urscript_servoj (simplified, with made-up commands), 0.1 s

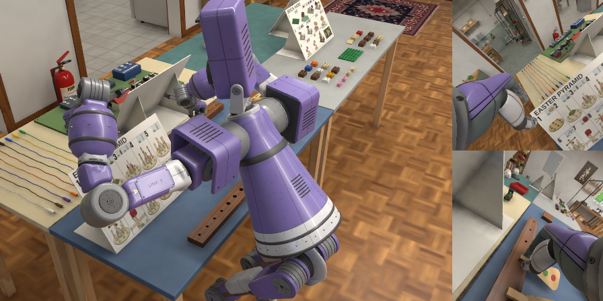R joints 123 32 -122 75 64 -82 134, 618 -305 47, 9 -4 -100, 17 -98 6, 1, tips 15 34 125, 16 56 127, 6 43 74, -10 40 66. L joints 37 91 39 123 94 -97 35, 383 359 389, 0 0 -100, -100 -4 0, 24, tips 15 -19 124, 15 -75 126, 6 -43 74, -10 -40 66. Torso joints 373. Base. Camera -684 946 1167, 54 -61 -58, -74 -67 0
right: servoj([2.1409, 0.5542, -2.1345, 1.3049, 1.1223, -1.4289, 2.3337])
right: rq_move(253)
right: set_thumb([0.015, 0.034, 0.125])
right: set_index([0.016, 0.056, 0.127])
right: set_middle([0.006, 0.043, 0.074])
right: set_ring([-0.010, 0.040, 0.066])
left: servoj([0.6437, 1.5938, 0.6793, 2.1420, 1.6459, -1.6951, 0.6169])
left: rq_move(190)
left: set_thumb([0.015, -0.019, 0.124])
left: set_index([0.015, -0.075, 0.126])
left: set_middle([0.006, -0.043, 0.074])
left: set_ring([-0.010, -0.040, 0.066])
set_torso([0.373])
set_base([0.000, 0.000, 0.0000])

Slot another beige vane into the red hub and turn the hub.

right: servoj([2.1512, 0.5605, -2.1318, 1.3161, 1.1246, -1.4376, 2.3309])
right: rq_move(255)
right: set_thumb([0.016, 0.048, 0.121])
right: set_index([0.018, 0.046, 0.122])
right: set_middle([0.006, 0.043, 0.071])
right: set_ring([-0.010, 0.040, 0.064])
left: rq_move(191)
left: set_index([0.014, -0.075, 0.125])
